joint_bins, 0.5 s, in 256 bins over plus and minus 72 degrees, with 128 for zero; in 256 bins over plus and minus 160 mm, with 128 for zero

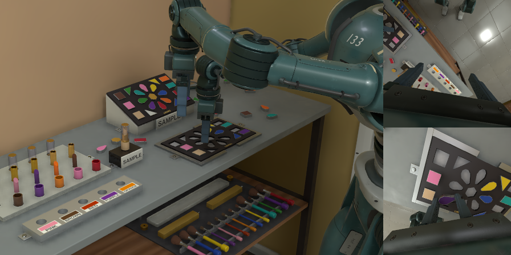R joints 33 51 -43 101 -121 92 37, 432 -305 888, 0 1 -100, -5 -100 -1, 38. L joints 102 14 -92 82 -78 92 -112, 481 17 1125, 0 0 -100, 0 100 0, 110. Torso joints 479. Base. Camera 400 1348 1672, 4 -91 -42, -100 -6 3

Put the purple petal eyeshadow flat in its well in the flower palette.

123 134 127 129 130 121 112 84 128 128 128 128 128 128 128 255 128 128 128 128
